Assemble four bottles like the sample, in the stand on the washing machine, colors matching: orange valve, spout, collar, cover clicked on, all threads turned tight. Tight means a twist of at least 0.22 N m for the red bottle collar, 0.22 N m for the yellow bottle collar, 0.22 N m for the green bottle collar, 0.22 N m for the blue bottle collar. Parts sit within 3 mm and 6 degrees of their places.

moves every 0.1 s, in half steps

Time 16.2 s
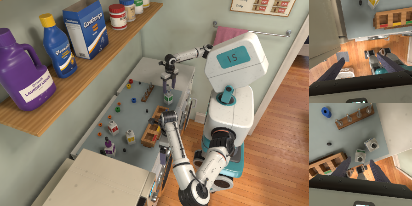C545 R522747526500600500577500564075e590683557 L512726381500600500532500595128e531675310

R500518500
R500534500
R500544500500502500500
R500550500
R501548502
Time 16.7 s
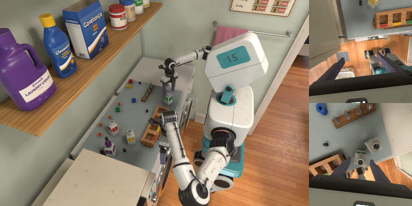C545 R522756526500600500577500564075e590687557 L512726381500600500532500595128e531675310

R500540500
R500530500
R502520499
R500510500
hold
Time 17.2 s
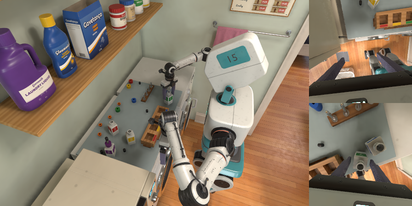C545 R522764525500600500577500564075e589690558 L512726381500600500532500595128e531675310

hold
R500500500500500500471
hold
hold
hold
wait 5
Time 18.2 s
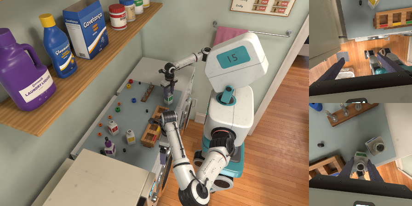C545 R522764525500600500577500564050e589690558 L512726381500600500532500595128e531675310

hold
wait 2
R499476498
R498450492500498500500e501476497
R490432474500492500500e485468490
R480428452500486500500e463464479
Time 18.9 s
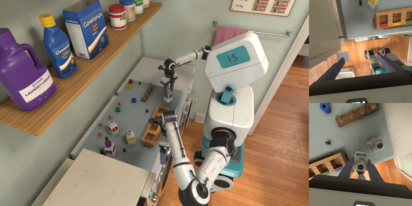C545 R520752521500600500574500567050e588686557 L512726381500600500532500595128e531675310

R470438427500478500500
R464454408500472500500
R459472399500470500500
R457488396500470500500
R459502395498470501500e424488439
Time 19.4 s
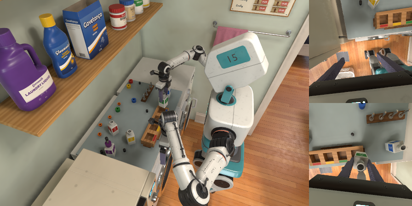C545 R511744498500600501556499583050e569679545 L512726381500600500532500595128e531675310

R458510397498470501500e430492436
R462516409498472501500
R470522423498478501500
R479522447498484501500
R487518468498490501500
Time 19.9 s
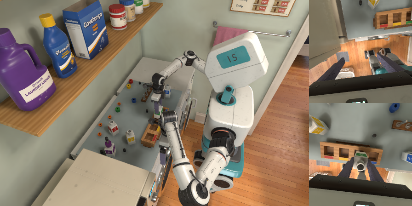C545 R501749474501600500534500594050e553679530 L512726381500600500532500595128e531675310

R492512486
R498504497
hold
hold
R499516503
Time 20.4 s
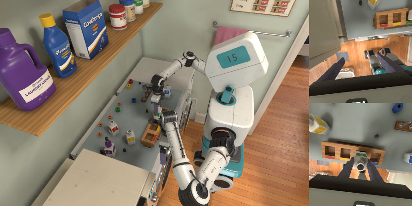C545 R501750473500600500534500594050e552680529 L512726381500600500532500595128e531675310

R499534503
R498542501
R500538500
R502532499
R500522500501498502500
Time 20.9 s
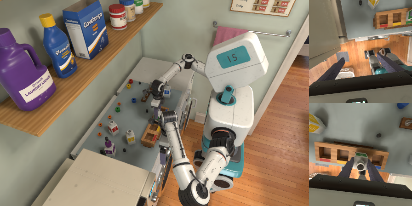C545 R501759473500600500534500594050e551685529 L512726381500600500532500595128e531675310

hold
R500502500500500500500
hold
hold
R500502500500500500512
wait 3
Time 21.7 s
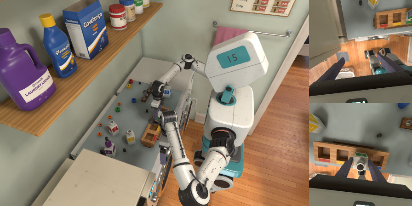C545 R501761474500600500533500594061e551686529 L512726381500600500532500595128e531675310

R500496500
R500474500
R500448500500500500513
R500430500e506462494
R501424506e510460497
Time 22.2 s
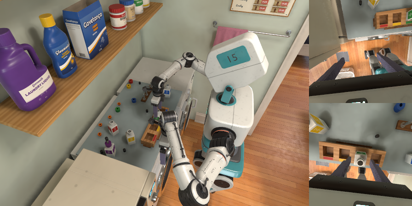C545 R501751474500600500533500594075e552681529 L512726381500600500532500595128e531675310

R508440530500498500500e521474516
R516460560500496500500e535486538
R522476588500494500500e549496555
R528488606500494500500e561504564
R532498613501494497500e565512562
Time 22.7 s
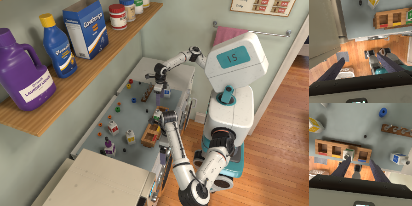C545 R505740492499600500530500596075e563677540 L512726381500600500532500595128e531675310

R531502616501492497500e569514557
R530506614500492500500
R530510614502492499500
R530514614502494499500
R529514612502494499500
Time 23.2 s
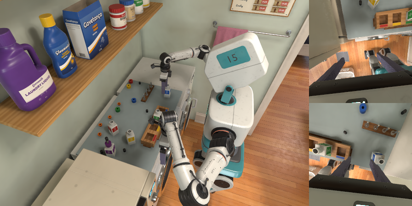C545 R514742524500600500523500597075e583683554 L512726381500600500532500595128e531675310

R529516603502494499500
R525518589502494499500e547510517
R518516564
R508512539501498502500
R504510519
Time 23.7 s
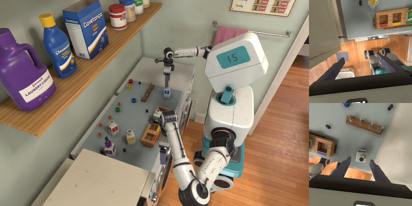C545 R520747545500600500518500598075e594687559 L512726381500600500532500595128e531675310

hold
hold
hold
hold
R499516498
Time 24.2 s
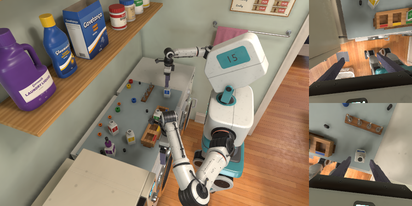C545 R520747546500600500518500598075e594687559 L512726381500600500532500595128e531675310

R499534498
R500546500
R500550500
R500548500
R500540500
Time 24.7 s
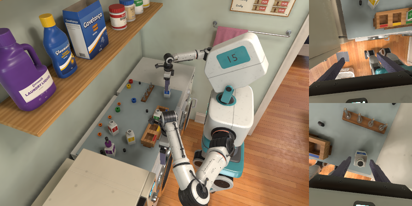C545 R520759545500600500518500598075e594691559 L512726381500600500532500595128e531675310

R502530499
R502520499
R500512500
hold
hold
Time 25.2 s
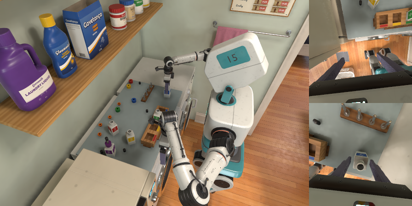C545 R520764545500600500518500598075e594693559 L512726381500600500532500595128e531675310

R500498500500500500472
hold
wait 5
R500500500500500500497
hold
hold
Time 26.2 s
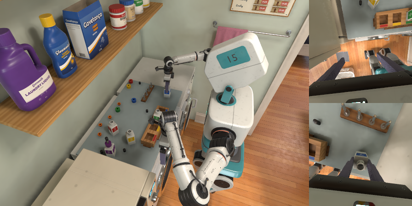C545 R520764545500600500518500598050e594693559 L512726381500600500532500595128e531675310

R499476494
R495452480500502500500
R487442448500504500500
R480442415500508500500e458466482
R475450395501508497500
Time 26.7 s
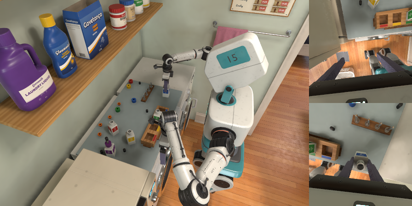C545 R517751531500600501523500597050e589687557 L512726381500600500532500595128e531675310

R475460388499510498500
R472472382498510501500
R473482382498510501500
R475496390500510500500e433482455
R478510404498508501500e444486458
